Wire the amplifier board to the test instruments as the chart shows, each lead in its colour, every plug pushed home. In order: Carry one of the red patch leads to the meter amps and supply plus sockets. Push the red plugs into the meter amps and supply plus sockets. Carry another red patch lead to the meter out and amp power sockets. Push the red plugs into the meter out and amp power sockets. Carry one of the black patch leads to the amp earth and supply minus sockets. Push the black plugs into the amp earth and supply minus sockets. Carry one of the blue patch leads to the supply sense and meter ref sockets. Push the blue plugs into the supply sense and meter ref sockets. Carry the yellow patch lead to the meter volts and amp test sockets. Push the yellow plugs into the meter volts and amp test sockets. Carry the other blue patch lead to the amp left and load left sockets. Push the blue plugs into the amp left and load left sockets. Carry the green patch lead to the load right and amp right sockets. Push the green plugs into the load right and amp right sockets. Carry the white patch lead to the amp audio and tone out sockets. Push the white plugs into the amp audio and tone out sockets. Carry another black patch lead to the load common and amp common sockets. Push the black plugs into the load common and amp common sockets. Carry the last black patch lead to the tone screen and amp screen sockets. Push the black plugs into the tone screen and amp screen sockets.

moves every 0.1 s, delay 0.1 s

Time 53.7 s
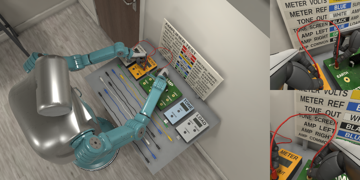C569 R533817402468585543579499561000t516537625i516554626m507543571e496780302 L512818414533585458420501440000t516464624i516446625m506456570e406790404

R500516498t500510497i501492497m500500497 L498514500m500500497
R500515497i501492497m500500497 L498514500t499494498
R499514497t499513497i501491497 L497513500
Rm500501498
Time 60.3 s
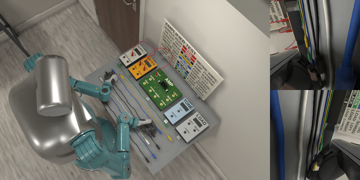C569 R524836306551553432580500560006t515532624i515562625m507544574e478796253 L450836407451553569418500442006t515468624i515438625m507456574e384803382

hold
Rt500501500i500497499m500500497
Rt501502499i501496499m500500497 Lt500498500i500502500
Rt501507498i501492498m500500497 Lt501496500i501505500
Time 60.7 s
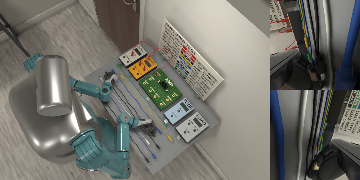C569 R524836306551553432580500560001t515535623i516559624m507544571e478796253 L450836407451553569418500442006t515468624i515438625m507456574e385803382

Rt501510497i501490497m500500497
Ri502490497m500500497 Lt500496500i501506500
Ri502489496m500500497 Lt500496500i501507499
Rm500500497 Lt500498499i501505498
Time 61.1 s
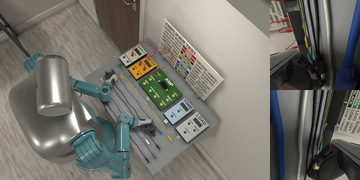C569 R524836306551553432580500560000t515537623i516558625m507544567e478796253 L450836407451553569418500442002t515465624i515440626m507456574e385803382

Rm500500497 Lt501494498i502509497m500500498
Lt501489496i502514495m500500497
Rm500501498 Lt501488496m500500497
Lt501488496i502514495m500500497
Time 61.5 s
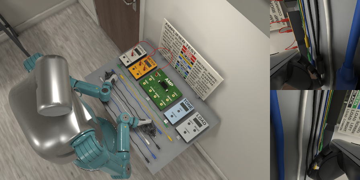C569 R524836306551553432580500560000t515536623i516558625m507544564e478796253 L450836407451553569418500442000t515464624i516442626m507456572e385803382

Lm500500497
Lm500500497
Lm500500497
R500500500 L499500500
R500493501502500502500 L499493500498500499500m500500497
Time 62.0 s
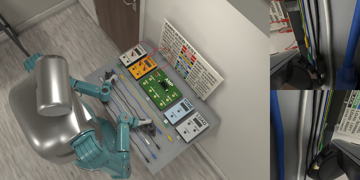C569 R524836306551553432580500560000t515536623i516558625m507545563e478796253 L450836407451553569418500442000t515464624i516442626m507456567e385803382

R501482502505500503500 L500482501495500497500t501490497i502512496m500500497
R502471505508501506500t501506498i501494498 L503471503492499495500t501494498i501508497m500500497e500498508
R505464508510501508500t501504499i501495499 L505464506489498493500i501507498m500499498e505498509
R508461512512501509500t501506498i501494498e514494503 L508462508487497491500t501493498i501508497e509498507
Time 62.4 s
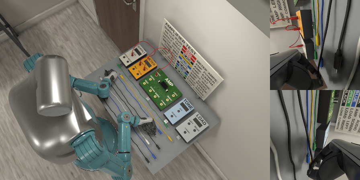C569 R524827308547562437580500560001t515536623i516558625m507545563e480795251 L450827408454562563419500442000t515464624i516443626m507456564e384803383

R509462514513502510500t501507498i501492497e515495508 L509463509486495490500t501491497i501509497
R510466515514502511500t501509498i501491497 L511465510486495490500t501489497i502511496
R511470517514502511500t501510497i501490497 L511469511486495491500t501488496i502512496
R511473517513503511500 L511473511486494491500t501487496i502513496
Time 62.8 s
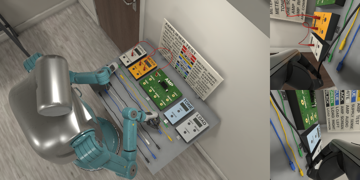C569 R528812314534580450581501558000t516536623i516558625m507545563e486793254 L455812411461580546423498437000t515464624i516443625m507455563e389802386

R511475518513503510500t501508497i502491497 L511476511486493491500
R511478519513504510500t501504499i501495499 L512479511487493491500t501489497i502511496
R511482519513504511500t500503499i500496499m499500501 L512481511487492491500t501493498i501507497
R510484520513504511500i500496499 L511483512486492491500t501495498i501506498e525493493
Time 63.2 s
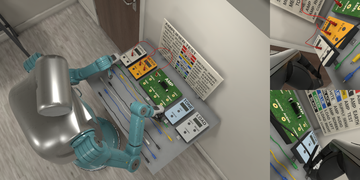C569 R532803323518592466584504554001t516536623i516559625m507545563e490792263 L460803415470592524429495430000t515464624i516443626m507455563e399800385

R509486521512504510500m500499502 L511486512486492491500t501494498m500500501e525493488
R508488522512504510500 L511489511487492491500e524493489
R508491523512504510500 L512491511487492490500m500501502e522492493
R507493525513503510500 L512493511487492490500e518492499
